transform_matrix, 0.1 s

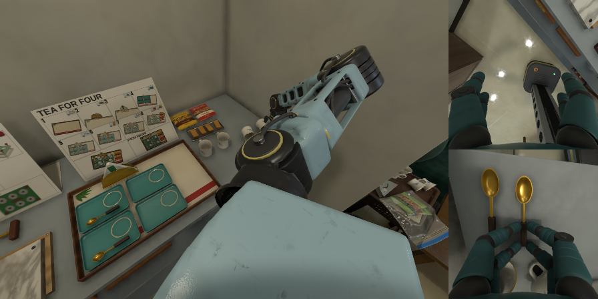R 102 -682 815, 0 0 -100, 40 92 0, 6, tips 19 -10 131, 19 12 131, -19 11 131, -19 -11 131. L 346 331 1031, 0 0 -100, 22 -98 0, 112, tips 19 66 131, 19 -66 131, -19 -66 131, -19 66 131. Base. Head -67 49. Camera 82 -71 1399, 26 -60 -75, -92 -40 0
right matrix: -0.916 0.400 -0.004 0.102 0.400 0.916 -0.001 -0.682 0.003 -0.002 -1.000 0.815; gripper: 0.006; thumb: 0.019 -0.010 0.131; index: 0.019 0.012 0.131; middle: -0.019 0.011 0.131; ring: -0.019 -0.011 0.131
left matrix: 0.975 0.222 0.001 0.346 0.222 -0.975 -0.003 0.331 0.000 0.003 -1.000 1.031; gripper: 0.112; thumb: 0.019 0.066 0.131; index: 0.019 -0.066 0.131; middle: -0.019 -0.066 0.131; ring: -0.019 0.066 0.131
base: 0.000 0.000 0.000
head: -1.162 0.852

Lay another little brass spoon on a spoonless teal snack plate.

right matrix: -0.909 0.416 -0.004 0.104 0.416 0.909 0.000 -0.680 0.004 -0.002 -1.000 0.827; gripper: 0.000; thumb: 0.019 -0.007 0.130; index: 0.019 0.006 0.129; middle: -0.019 0.005 0.129; ring: -0.019 -0.005 0.129
left matrix: 0.975 0.221 0.001 0.346 0.221 -0.975 -0.003 0.330 0.000 0.003 -1.000 1.032
